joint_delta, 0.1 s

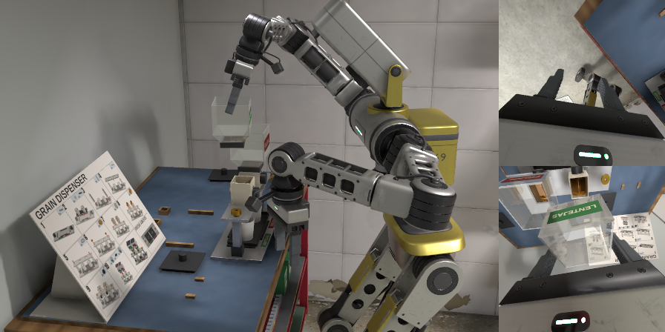R joints 136 21 -98 88 -67 94 73, 439 -61 1192, 34 -4 -94, 12 99 0, 95. L joints 112 84 -100 118 -83 99 -128, 345 369 977, 1 0 -100, 29 -96 0, 66. Torso joints 369. Base. Camera 482 1583 1628, -5 -94 -35, -100 6 -3

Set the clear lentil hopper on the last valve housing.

R499492473561502465601490 L500500500500500499500500 B500500500
